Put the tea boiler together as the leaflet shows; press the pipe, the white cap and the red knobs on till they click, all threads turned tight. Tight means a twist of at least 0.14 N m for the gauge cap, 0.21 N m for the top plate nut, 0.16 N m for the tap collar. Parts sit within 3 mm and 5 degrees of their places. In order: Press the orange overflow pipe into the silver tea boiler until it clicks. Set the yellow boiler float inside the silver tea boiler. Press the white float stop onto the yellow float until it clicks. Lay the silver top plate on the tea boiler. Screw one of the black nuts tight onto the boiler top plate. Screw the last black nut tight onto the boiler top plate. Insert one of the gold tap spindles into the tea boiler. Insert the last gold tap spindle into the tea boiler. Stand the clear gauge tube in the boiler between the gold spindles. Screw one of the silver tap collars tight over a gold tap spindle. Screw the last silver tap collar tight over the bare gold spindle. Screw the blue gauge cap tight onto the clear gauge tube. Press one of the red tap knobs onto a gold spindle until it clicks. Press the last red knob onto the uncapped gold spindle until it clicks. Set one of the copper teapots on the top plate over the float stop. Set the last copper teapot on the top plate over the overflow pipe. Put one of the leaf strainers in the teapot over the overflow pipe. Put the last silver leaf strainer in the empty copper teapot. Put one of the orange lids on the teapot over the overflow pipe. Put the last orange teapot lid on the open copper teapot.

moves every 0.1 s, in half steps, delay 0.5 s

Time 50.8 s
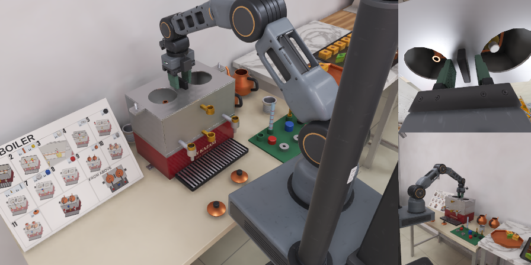C539 R476653497500600500574500567041e528575436

R604504529
R609534529498498499500
R611544528498498499500
R613544529500498500500
R611544528
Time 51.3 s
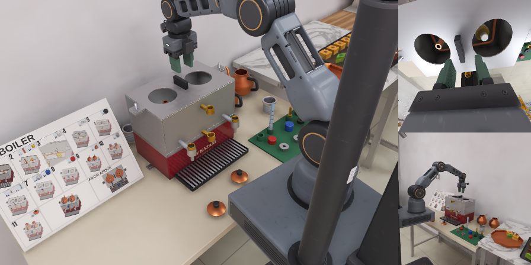C539 R481638498500600500574500567041e533570434

R611546530501498498500
R611546530501496498500
R611544530
R611542530500498500500
R611544530
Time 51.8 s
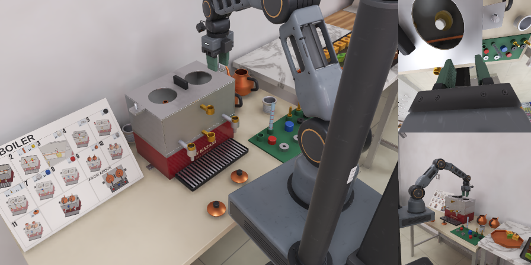C539 R511645507499600500573501569041e546565435

R611544530501498498500
R609544529
R609544529500498500500
R611544530500498500500
R611546530501498498500
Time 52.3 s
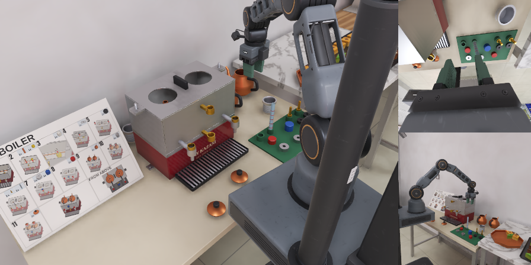C539 R541657516499600500571501570041e557568442

R606552530501498498500
R596566527
R582582524500498500500
R559600517
R535610511
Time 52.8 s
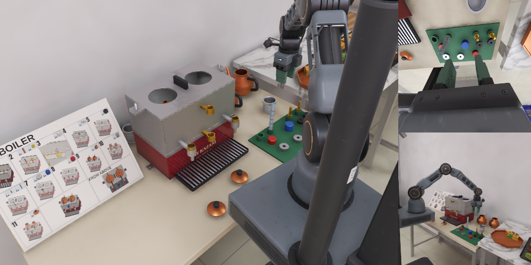C539 R572670524499600500570501572041e570576451

R513604505
R503586504
R497560501
R497536501
R497516501
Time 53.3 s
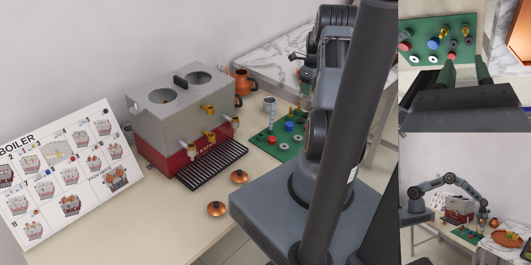C539 R597690531499600499568501573041e582594461

R497506501
hold
R500500500
hold
hold
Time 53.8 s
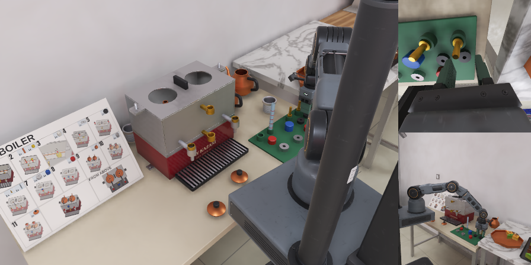C539 R599711532500600500568501573041e584609466

R500512500
R498526499
R498534499
R500530500
R500518500
hold
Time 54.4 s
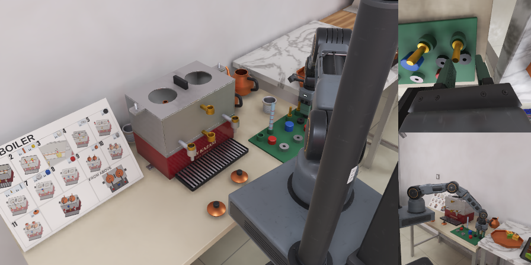C539 R598712532500600500568500573041e584610466

hold
R500500500500500500460
hold
hold
hold
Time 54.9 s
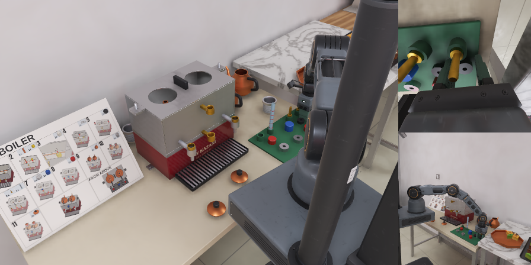C539 R598718532500600500568500573041e584615467

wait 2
R500498500
R500496500
R500492500
R500482500
R500468500500498500500
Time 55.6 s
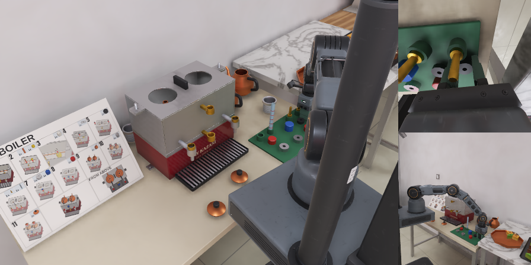C539 R598718532500600500568500573029e584615467

R496440500500496500500
R489414499500492500500
R470396498500474500500
R445394497498456499500
R419404496498436499500
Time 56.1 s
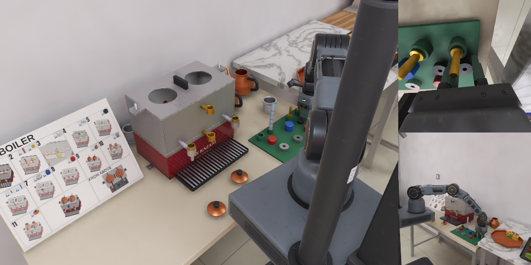C539 R598716532500600500568500573028e584614467

R401418496500420500500
R395428495499412502500
R392432496497410501500
R390432495497410501500
R390432495500412500500
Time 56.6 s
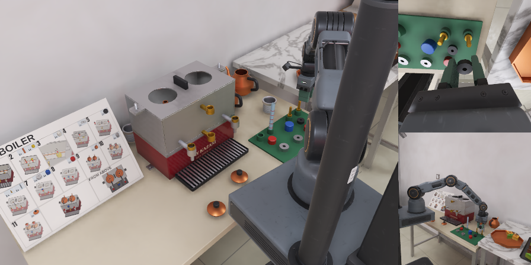C539 R592693531500600500553500585028e579595462

R392432496500412500500
R392432496499410502500
R391434498499410502500
R390434495499410502500
R390434495499410502500
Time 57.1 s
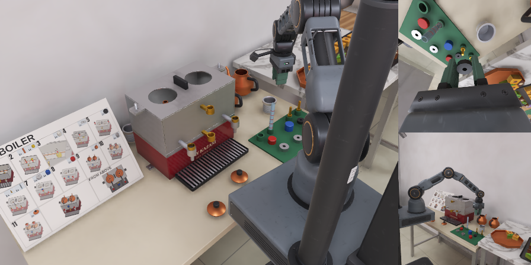C539 R563672530500600500474501596028e565581455

R394436497500412500500
R404454498500422500500
R420480497499436502500
R455506499499462502500
R487522500500486500500
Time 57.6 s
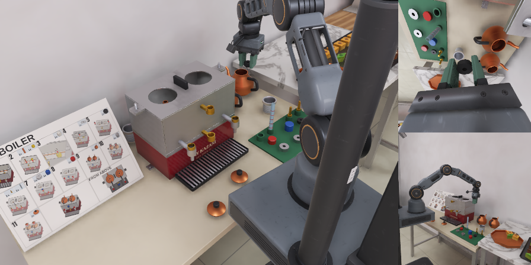C539 R532653528500600500410500543028e552577450

R500520500
R500510500
R500504500
hold
hold
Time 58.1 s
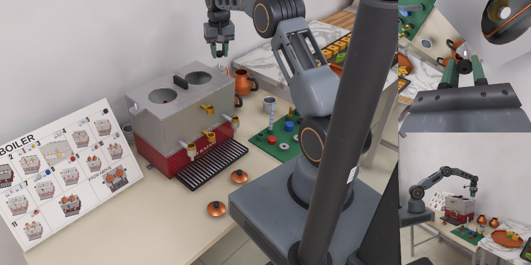C539 R509644527500600500402500479028e542580450

hold
R501502503
R501506503
R501510503
R501510503
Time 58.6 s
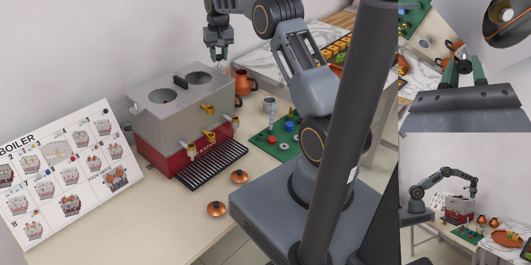C539 R509647527500600500402500478028e542581450

R500514500
R500518500
R500524500
R500528500
R500530500
hold
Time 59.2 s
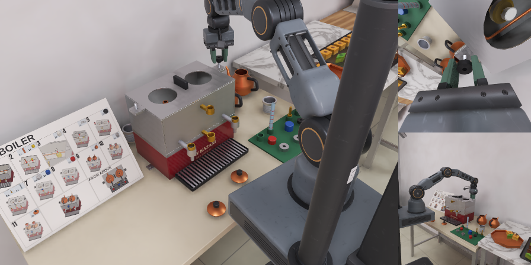C539 R509649527500600500402500478028e542582451

hold
R501528498
R500522500
R500516500
R501512498
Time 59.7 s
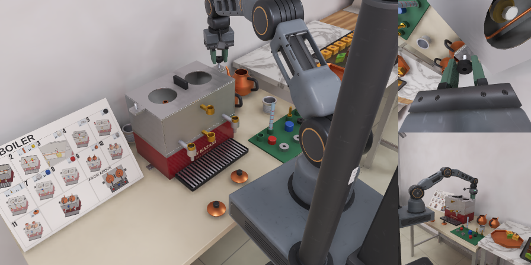C539 R509649527500600501402500478028e542582451

R501508498
R501506498
R499506497
R497504496
R498504499
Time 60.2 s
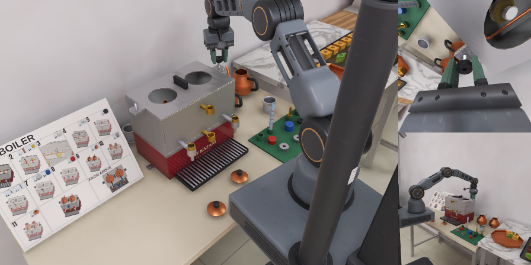C539 R509649527500600500402500478028e542582451

R501502503
R502502501
R502504501
hold
R500502500
